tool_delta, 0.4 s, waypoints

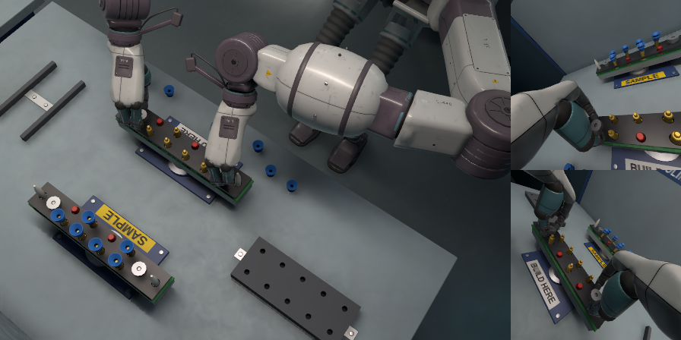R -234 955 619, -2 100 2, -14 1 -99, 12, tips 21 35 153, 23 82 155, 9 54 91. L -50 955 484, -1 100 -1, 14 1 99, 13, tips 23 -34 153, 23 -82 155, 9 -54 89. Base. Camera 1058, 2 89 45, 100 -2 0

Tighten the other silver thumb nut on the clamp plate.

R499501501499502495488t502519494i503481494m500499498 L500500500501498495487t502471491i504527491m500499498 B500500500
